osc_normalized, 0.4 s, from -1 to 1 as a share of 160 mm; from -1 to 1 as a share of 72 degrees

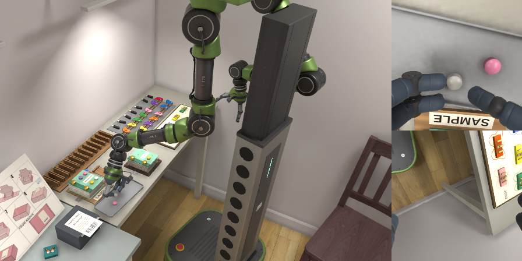R 190 -221 189, 41 0 -91, 91 0 41, 126, tips 0 -75 146, 12 74 147, -12 74 147. L 290 444 23, 0 0 -100, -24 97 0, 21, tips 0 19 130, 12 -18 131, -12 -19 130. Base. Camera -586 1140 1179, 47 -66 -59, -78 -62 8

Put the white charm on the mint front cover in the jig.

[0.000, 0.000, 0.000, 0.000, 0.000, 0.000, -1.00, 0.000, 0.000, 0.000, 0.000, 0.000, 0.000, 0.000, 0.000, 0.000, -0.006, -0.006, -0.096, 0.000, 0.000, 0.000, 0.67, 0.000, 0.000, 0.000, 0.000, 0.000, 0.000, 0.000, 0.000, 0.000, 0.000, 0.000, 0.000]
